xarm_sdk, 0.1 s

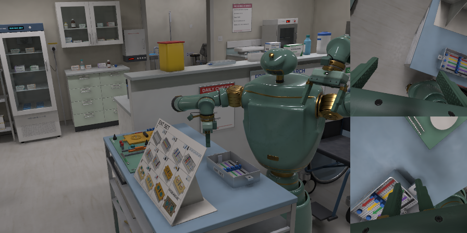R 387 -245 107, 0 2 -100, -84 -54 -1, 25. L 477 262 388, 41 -18 -89, -38 -93 1, 110. Base. Camera 1574 504 679, -75 -60 -29, -61 79 -5
right.set_servo_cartesian([387.2, -244.9, 106.5, -179.4, 0.9, -57.4])
right.set_gripper_position(195)
left.set_servo_cartesian([477.1, 262.1, 388.5, 179.5, -26.5, -22.1])
left.set_gripper_position(850)
base.move(0.0, 0.0, 0.0)

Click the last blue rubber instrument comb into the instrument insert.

right.set_servo_cartesian([370.9, -296.9, 110.5, -180.0, 1.0, -70.3])
left.set_servo_cartesian([476.8, 262.0, 388.6, 179.6, -26.5, -22.1])
base.move(0.0, -0.1, 0.0)
